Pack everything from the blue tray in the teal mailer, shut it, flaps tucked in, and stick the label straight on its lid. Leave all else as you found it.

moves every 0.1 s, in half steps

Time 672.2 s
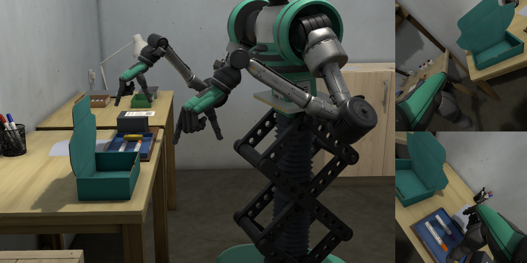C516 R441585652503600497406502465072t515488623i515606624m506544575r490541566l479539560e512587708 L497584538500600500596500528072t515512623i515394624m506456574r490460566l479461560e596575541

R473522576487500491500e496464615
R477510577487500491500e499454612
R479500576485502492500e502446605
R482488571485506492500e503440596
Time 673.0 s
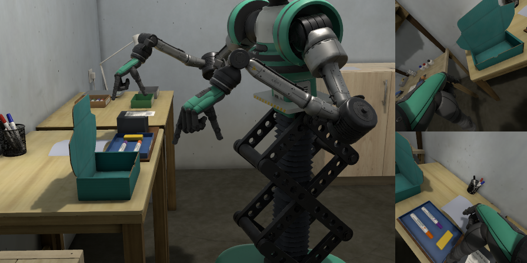C516 R434584678514597478405507469072t515488623i515606624m506544575r490541566l479539560e513566746 L497584538500600500596500528072t515512623i515394624m506456574r490460566l479461560e596575541

R495476526491504496500e505462532
R496482518495504497500e504474522
R498492509e501488512
L500500500
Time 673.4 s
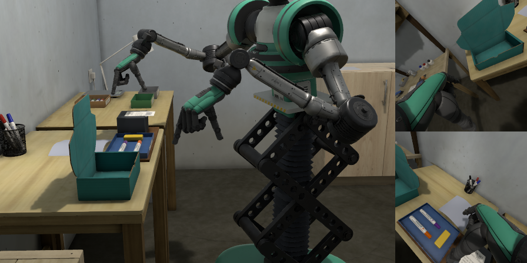C516 R433579683515595473404507472072t515488623i515606624m506544575r490541566l479539560e514560751 L497584538500600500596500528072t515512623i515394624m506456574r490460566l479461560e596575541

hold
hold
hold
Rt500505501i500496501 L488488516502512506500t500495501i500504501
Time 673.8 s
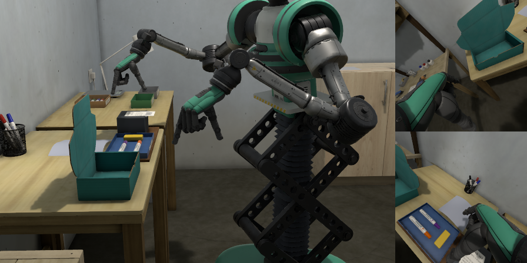C516 R433579683515595473404507472072t515488623i515605624m506544575r490541566l479539560e514560751 L497584538499600500596501528071t515512623i515395624m506456574r490460566l479461560e596575541

R500498500498500501500t500510501i500490501 L473474532501526510500t500490502i500510502
Rt500511501i500488501 L461464546502538514500t500489501i500512501
R501500502t500513500i500487500 L456460553502542516500t500487500i500513500
Rt500512500i500487500 L455456556505544517500t500490500i500511500
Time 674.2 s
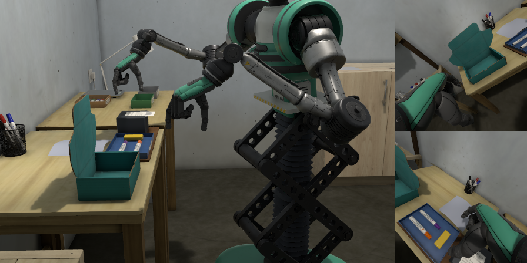C516 R433579683515595472404507472049t515503624i516590625m506544575r490541566l479539560e514560751 L489576548490599502599510502049t515497625i516410625m506456574r490460566l479461560e591575539

Rt500512500i500487500 L454454558505546517500t500489500i500512500
Rt500514500i500487500 L451454557505548519500t500489500i500505500
R502500499t500512500i500488500 L451454557505548519500t500496500i500505500
Rt500510500i500495500 L453456556505546517500t500497500i500503500
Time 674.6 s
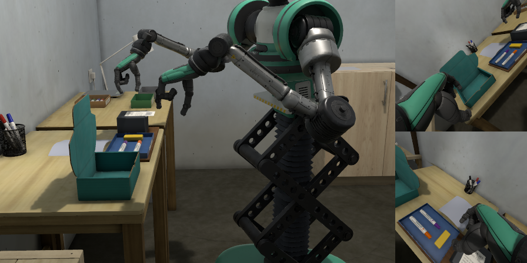C516 R434579683515595472404507472026t515518624i516574625m506544575r490541566l479539560e514560751 L479567560480597510593522470035t515488625i516419625m506456574r490460566l479461560e581573536

Rt500507500i500496500 L455458554505542517500t500498500
Rt500502500i500497500 L461464546504538515500
Rt500498500i499500500 L465470541504532514500t500492499i500509499m500500499r500500499l500500499
Rt501509498i501490498m500500498r500500498l500500499 L470474535503528512500t500499500i500501500m500500501
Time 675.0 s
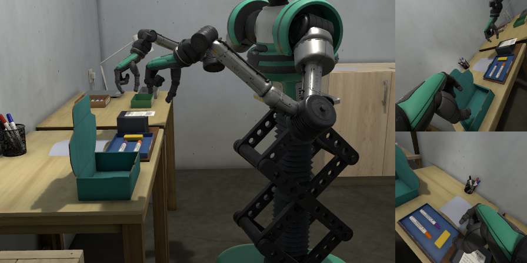C516 R433579683515595472404507472021t515521624i516572625m506544575r490541566l479539560e514560751 L471560568475595517581530450030t515484624i516423625m506456574r490460566l479461560e569572536

Rt500502500i500499500m500500499r500500499l501500500 L475476530503524510500m500500501
Rt501510498i501491498m500500499r500500499l500500499 L486486516502514508500
Rt499497501i499503501m500500501r500500501l500500501 L495494505
Ri499503501
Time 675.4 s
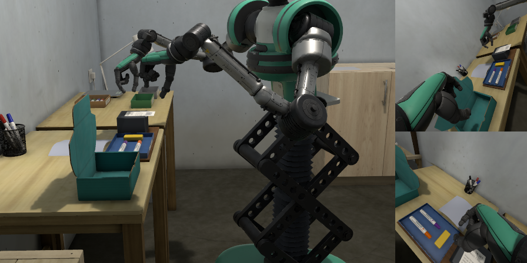C516 R433579683515595472404507472011t516528623i516565624m506544573r490540565l479539559e514560751 L468557573472594521573535442030t515485625i516422625m506456575r490460566l478461559e564572537

L502498499500500500500m500500499
hold
B502506497
B506515491
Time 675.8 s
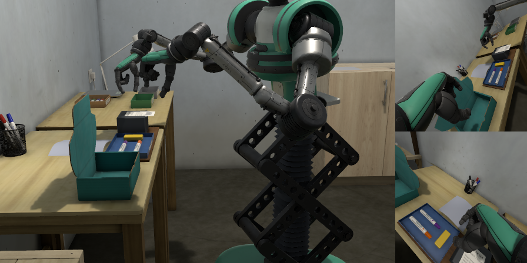C516 R434579683515595471404507472018t515524625i515570626m506544574r490541566l478539560e515560751 L468557573472594521573535441030t515485625i516422625m506456574r490460566l478461559e563572537

B512527484
B517538479
B521548474
B524554469
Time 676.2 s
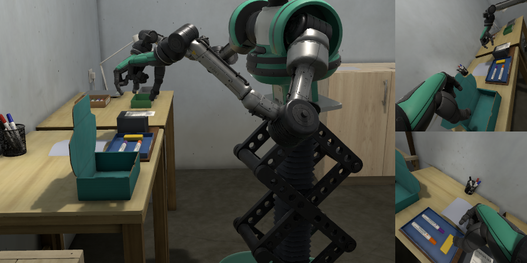C516 R434579674513595471403507479018t515524625i515570626m506544574r490541566l478539560e518560738 L460557561474594523569535437030t515485625i516422625m506456574r490460566l478461559e555572522

B526559465
B528562464
B529563464
B528562464
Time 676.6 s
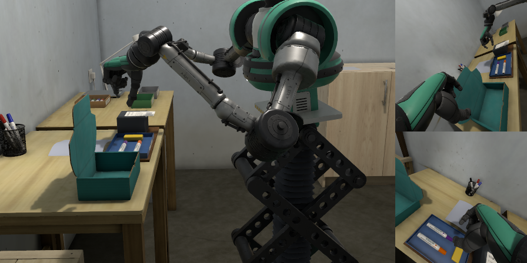C516 R433579661510595470401507489018t515524625i515570626m506544574r490541566l478539560e524560716 L448557545476594526562535430030t515485625i516422625m506456574r490460566l478461559e538571497

B526559466
B524554469
B520546474
B516537478
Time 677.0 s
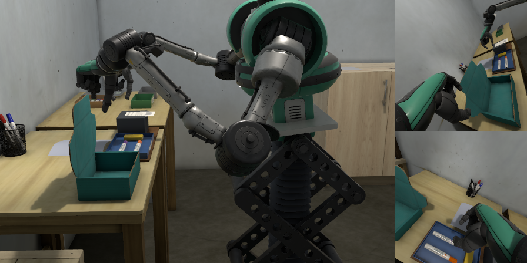C516 R431579649508595469400507497018t515524625i515570626m506544574r490541566l478539560e526560696 L436558533479594528556535425030t515485625i516422625m506456574r490460566l478461559e521571477

R502500506 B511526485
B507515491
hold
hold
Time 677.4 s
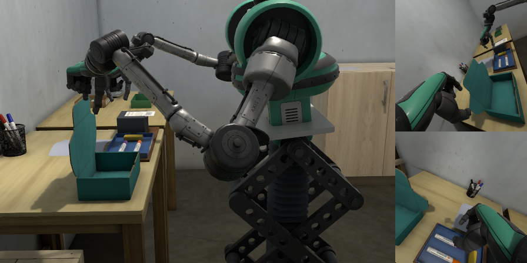C516 R430579647507595469400507500018t515524625i515570626m506544574r490541566l478539560e527560690 L433557530479594528554535424030t515485625i516422625m506456574r490460566l478461559e515572471

hold
hold
hold
R499526496 L499524496
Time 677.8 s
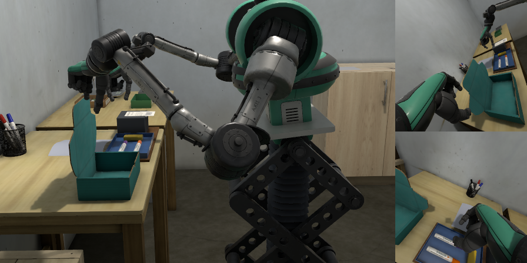C516 R430579647507595469400507499018t515524625i515570626m506544574r490541566l478539560e527560690 L433557531479594528554535424030t515485625i516422625m506456574r490460566l478461559e515572471

R499556498 L500548500
R502582499 L502562501
R502590499502500499500 L502562499
R501598498 L499556498
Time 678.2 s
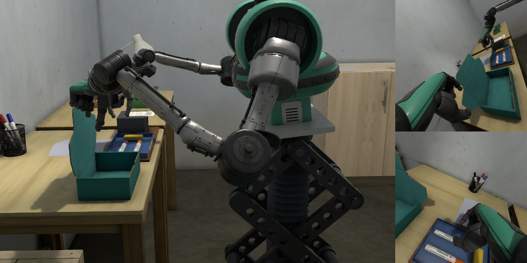C516 R431596647507595469400508499018t515524625i515570626m506544574r490541566l478539560e530564688 L433570531479594528554535424030t515485625i516422625m506456574r490460566l478461559e521575471

R501598498 L500544500499500498500
R500590500 L500524500
R500578500
R500560500
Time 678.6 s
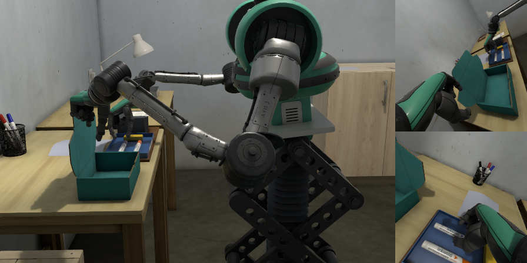C516 R431614647508595470400508499018t515524625i515570626m506544574r490541566l478539560e533569685 L433575531480594528554534423030t515485625i516422625m506456574r490460566l478461559e523577472

R500542500
R500520500
R501506498500498500500
hold
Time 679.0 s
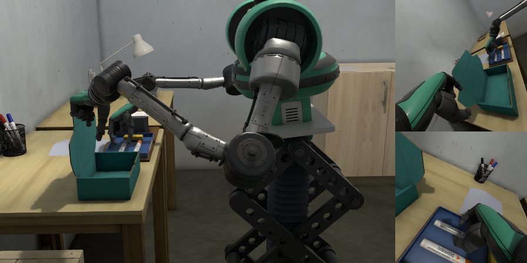C516 R431618647508595470400508499018t515524625i515570626m506544574r490541566l478539560e533571684 L433574531480594528554534423030t515485625i516422625m506456574r490460566l478461559e523577472

hold
hold
hold
R501498502
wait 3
R501516502500502500500t500506500i500495500
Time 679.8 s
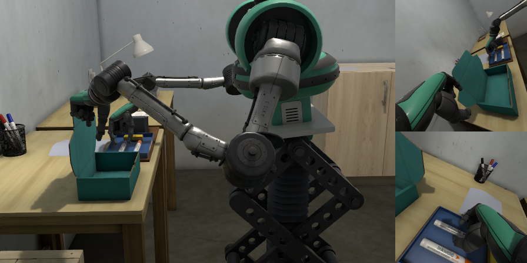C516 R431618647508595470400508499018t515524625i515570626m506544574r490541566l478539560e533571684 L433574531480594528554534423030t515485625i516422625m506456574r490460566l478461559e523577472

R501532504
R503530503t500506500i500494500
R501514502t500505500i500494500
Rt500504500i500494500
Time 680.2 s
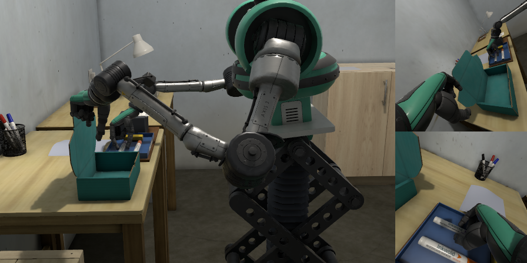C516 R431623647507595469400507499008t515530625i515564626m506544574r490541566l478539560e534572683 L433574531480594528554534423030t515485625i516422625m506456574r490460566l478461559e523577472

Rt500505500i500494500
Rt500505500i501494500
Rt500503499i501495499
Rt501507497i502492497m500500498r500500498l501500498
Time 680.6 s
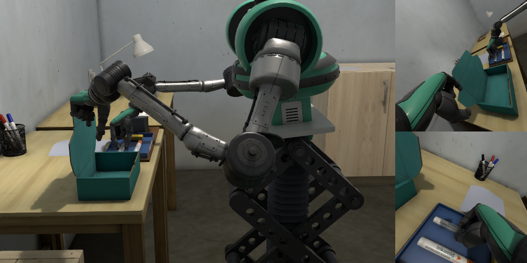C516 R431623647507595470400507500004t515533625i516560627m506544574r490541566l478539560e534572683 L433574531480594528554534423030t515485625i516422625m506456574r490460566l478461559e523577472

Rt501511496i502488495m500500497r500500497
Ri501490496m500500497l501500497
Rt500507498i500494498m500500497r500500497l501500497
Rt500505499i500496499m500500497r500500497
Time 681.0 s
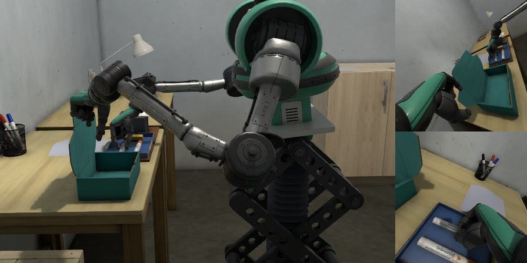C516 R431623647507595470400508499004t515533624i516559625m506544571r490540564l479539557e534572683 L433574531480594528554534423030t515485625i516422625m506456574r490460566l478461559e523577472

Rt501505499m500500497r500500497l500500498
Rm500500497l500501498
Rr499501498
R500494500
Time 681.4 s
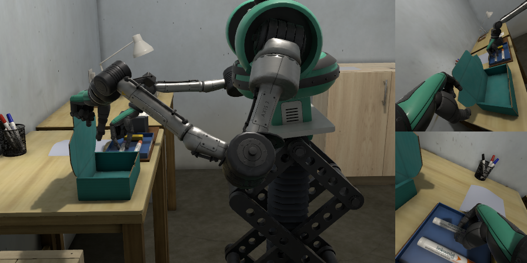C516 R431623647507595470400508499005t515532625i516560626m506544567r490541560l479540554e534572683 L433574531480594528554534423030t515485625i516422625m506456574r490460566l478461559e523577472

R502474501
R504448499
R507422494
R509414479
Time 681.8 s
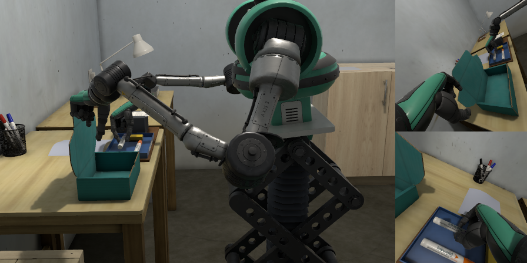C516 R432614647507595470400507500004t515533625i516560626m506544567r490541560l479540554e534569685 L433574531480594528554534423030t515485625i516422625m506456574r490460566l478461559e523577472

R510424452499500498500t501507498i501494498
R512446422499500496500t501508498i501493498m500500499r500501499l500501499
R511472402500500494500t501507498i501494498 L500500500
R510490394t501508498i501493498r500501499
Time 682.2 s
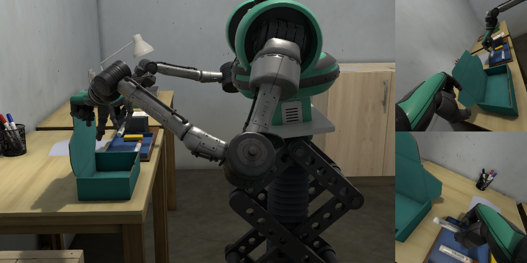C516 R434602633509595470400510500004t515533624i516560626m506544566r490542559l478541553e529570684 L433574531480594528554534423030t515485625i516422625m506456574r490460566l478461559e523577472

R512498391499500496500t501509497i501492497m500500498r500501499l500500499
R512500391499500496500t501510497i501491497r500501498
R512500391499500496500t501511497i502490497m500501497r500501498l500501498
R512500391501500496500
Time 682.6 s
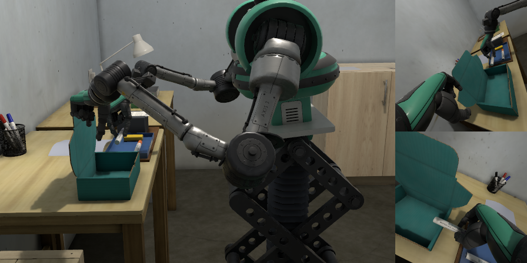C516 R436602611512594470401513500004t515533624i516560625m506545564r490543557l478541552e521577674 L433574531480594528554534423030t515485625i516422625m506456574r490460566l478461559e523577472

R512500391501500496500t501507498i501493498
R510500392499500496500l501500500
R510504392499500496500t500504499i500495499m500499501r500500501l501499501
R512516399499500496500t501505499m500499502r500499502l501499502
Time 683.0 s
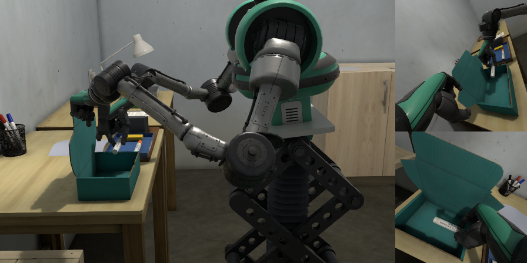C516 R438603588515594470401516500004t515533624i516560626m506545563r490543557l479542551e513582660 L433574531480594528554534423030t515485625i516422625m506456574r490460566l478461559e523577472

R510546416501500496500m500499503
R507572440i501494498
R502582470i501493497
R502578491t500507498i501492497
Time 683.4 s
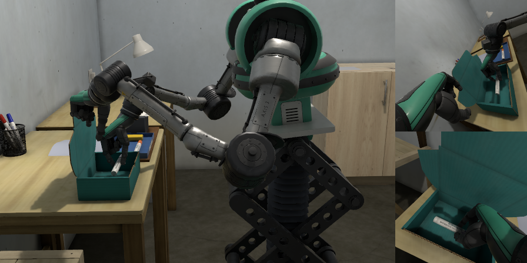C516 R440613575517594470402518500004t516533624i516560626m506544566r490542559l479541553e512586651 L433575531480594528554534423030t515485625i516422625m506456574r490460566l478461559e523577472

R501562502t500509497i501492497m500501499r500500499
R501542502i501492498m500501498r500501498l500500499
R500520500t501507498i501493498
Rt501505499i501495499r499500500
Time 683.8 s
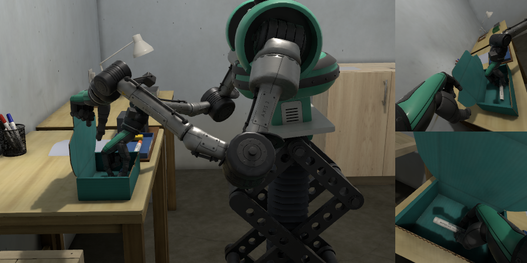C516 R440625575517594470402518500004t515533624i516560625m506545564r490543557l479541552e515587651 L433574531480594528554534423030t515485625i516422625m506456574r490460566l478461559e523577472

Rt501504499m500499501r500499501l500500501
Rm500499502
Rt500503499i500496499m500500501
R501498502t500501500i500499500m500501499l500500499
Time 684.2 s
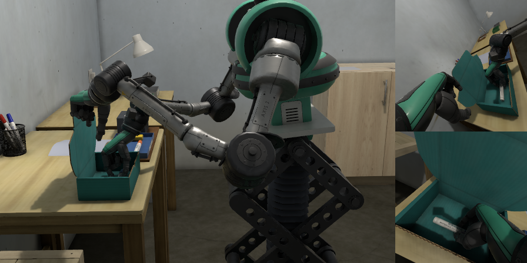C516 R440625575517594470402518500004t515533624i516560626m507544566r490542558l478541553e515587651 L433574531480594528554534423030t515485625i516422625m506456574r490460566l478461559e523577472

R500496500t500499500i500501500r500501499
R500496500t500499500i500501500
R500486500t500498500i500502500
R502458501t500497500i499503500
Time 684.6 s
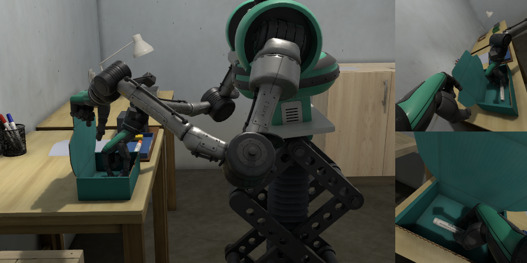C516 R440623575517594470402518500007t515531624i516562626m507545564r490543557l478541552e515587651 L433574531480594528554534423030t515485625i516422625m506456574r490460566l478461559e523577472

R503428503t500493500i499507500m500499503r500499502l501499502e479486508
R503406512t500493500i499508500m500498504r500498504l501499504
R502406531m500500503r500499504l500499503
R503430564501500502500m500498504r500500504l501498503
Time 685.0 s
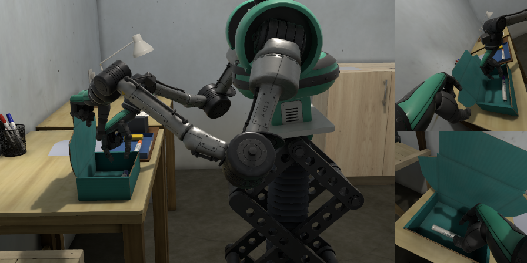C516 R440607578516594470402517500018t515524624i515570626m507544568r490541561l479540555e511584653 L433574531480594528554534423030t515485625i516422625m506456574r490460566l478461559e523577472

R505460594m500498504r500501503l501499503
R505482611499500502500m500499504r500500502
R506494614499500504500r500500502
R506500614m500501502l500500501
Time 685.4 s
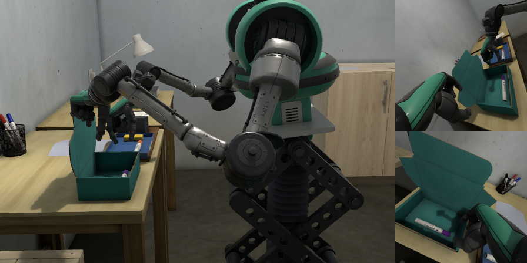C516 R441601599514594469401515500018t515523624i515571626m507542572r490541564l479539558e519580668 L433574531480594528554534423030t515485625i516422625m506456574r490460566l478461559e523577472

R504500615501498504500l500500501
R504498613r500499501l500500501
R504498613499500504500m499501501
R504500613499500504500
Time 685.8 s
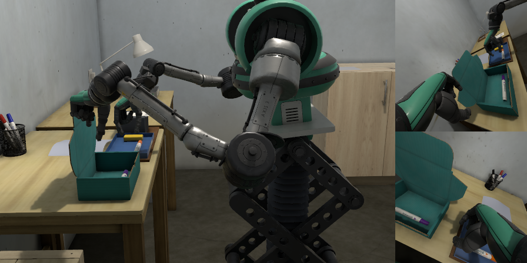C516 R442601622512594469401512500019t515523624i515571626m506543573r490541565l479539559e531572682 L433574531480594528554534423030t515485625i516422625m506456574r490460566l478461559e523577472

R504506613501500504500
R505518611501500504500
R507536595
R509562562499500502500
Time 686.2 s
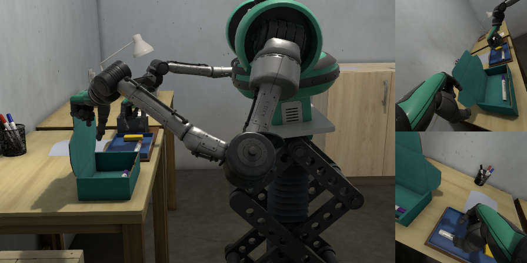C516 R443605644509595469400509500019t515523624i515571626m506543574r490540566l479539559e542564690 L433574531480594528554534423030t515485625i516422625m506456574r490460566l478461559e523577472

R508574529501500502500
R506566509501500502500
R502544501
R502522499
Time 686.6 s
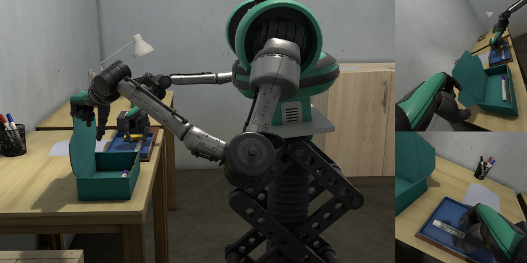C516 R445617648508595469400508499019t515523624i515571626m506543574r490540566l479539559e546567688 L433575531480594528554534423030t515485625i516422625m506456574r490460566l478461559e523577472

hold
R500500500
hold
R499504498t500504500i500494500
R499520496t500505500i500492500
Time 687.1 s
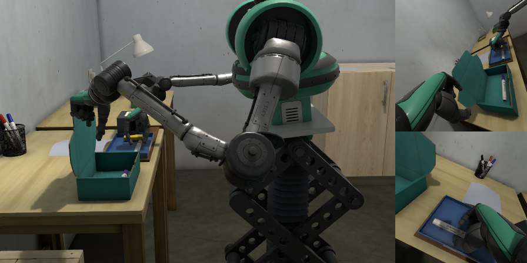C516 R445619648508595469400508500018t515524624i515570626m506543574r490540566l479539559e546567688 L433574531480594528554534423030t515485625i516422625m506456574r490460566l478461559e523577472

R499532496500498500500t500505500i500492499
R501524496t500505500i501492499
R501510498t500504500i501493500
R502504499t500504500
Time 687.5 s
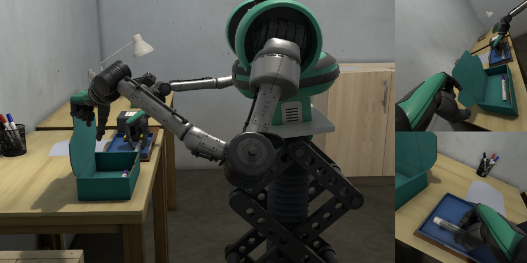C516 R444623647508595469400508499007t515530625i516560626m506544574r490540566l479539559e546569687 L433574531480594528554534423030t515485625i516422625m506456574r490460566l478461559e523577472

Rt500502500
Rt500504499i500496498
Rt500509497i501492496m501500497r500500498l500501498
Rt501512496i502489495r500500497l501500497
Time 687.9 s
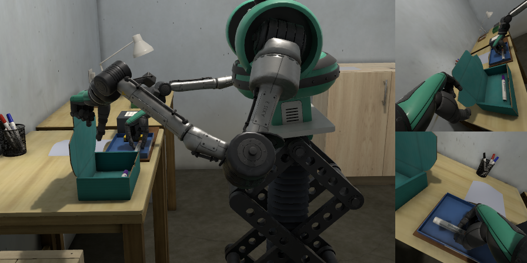C516 R444623647507595469400507499005t515531624i516558625m506544574r490540565l479539559e546569687 L433575531480594528554534423030t515485625i516422625m506456574r490460566l478461559e523577472

Ri502490497m500500497l501500497
R500496500m500500497r500500497l501501497
R500476500m500500497r499500497l500500498
R499450498t501510498m500500497l500500498
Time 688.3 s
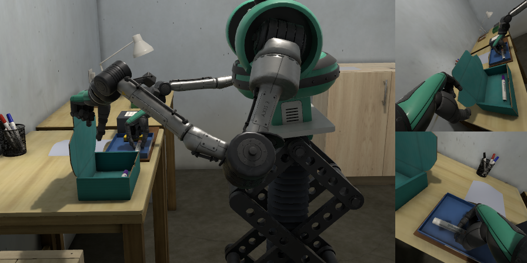C516 R445621647508595469400508499004t515532624i516558625m506544569r490540561l479540555e546568687 L433575531480594528554534423030t515485625i516422625m506456574r490460566l478461559e523577472

R501422496t501506499i501493498m500500497r500500497l500500498
R499412480501500502500t501504499i500495498m500500497r500501498
R493422450l500501499
R487446421499500504500t501507498i500494498r500502499
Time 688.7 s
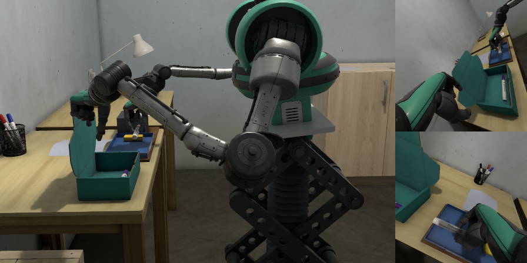C516 R444606643507595470400507499005t515531624i516558625m507544566r490541559l479540553e543565689 L433574531480594528554534423030t515485625i516422625m506456574r490460566l478461559e523577472

R483472401499500504500t501506499i501496499l500501500
R485492392499500504500r500501500
R485498390500500506500m500500501l500500501
R485500390500500506500r500500501
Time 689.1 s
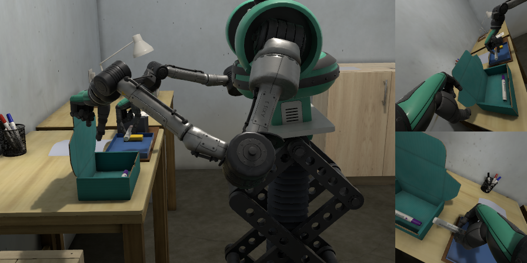C516 R440602622504595470400504499005t515531625i516559625m507544566r490542558l478541553e533573682 L433575531480594528554534423030t515485625i516422625m506456574r490460566l478461559e523577472

R485500390500500506500
R485500390500500506500
R485498390500500506500
R485500392500500506500
